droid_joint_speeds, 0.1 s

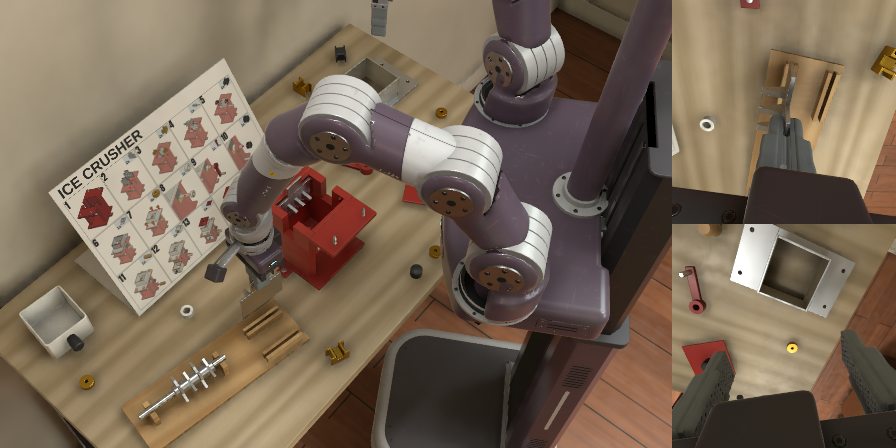R joints 43 18 16 109 0 37 -43, 322 -433 272, 0 0 -100, 0 -100 0, 94. L joints -6 32 28 94 -1 26 -121, 445 147 159, -1 1 -100, -79 62 1, 3. Torso joints 828. Base. Camera 186 820 1364, 10 -55 -83, -98 -18 0

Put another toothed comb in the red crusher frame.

[0.00, 0.00, 0.00, 0.00, 0.00, 0.00, 0.01, 0.00, -0.28, -0.55, -0.18, 0.27, -0.05, 0.44, 0.42, 1.00, 0.000, 0.000, 0.000, 0.00]
